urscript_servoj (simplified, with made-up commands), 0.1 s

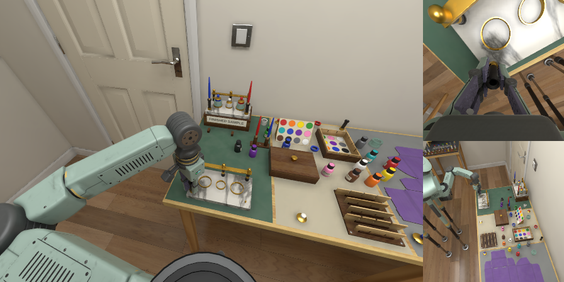R joints -71 89 78 135 82 99 168, 558 20 48, 0 0 -100, -80 -60 0, 16. Torso joints 571. Base. Camera 239 -9 546, 73 -8 -68, -11 -99 0
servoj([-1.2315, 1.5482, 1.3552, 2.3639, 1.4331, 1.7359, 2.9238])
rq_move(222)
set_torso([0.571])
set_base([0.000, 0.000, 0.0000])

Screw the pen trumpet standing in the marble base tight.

servoj([-1.2308, 1.5495, 1.3531, 2.3628, 1.4303, 1.7370, 2.9239])
rq_move(200)
set_base([0.000, 0.000, -0.0004])
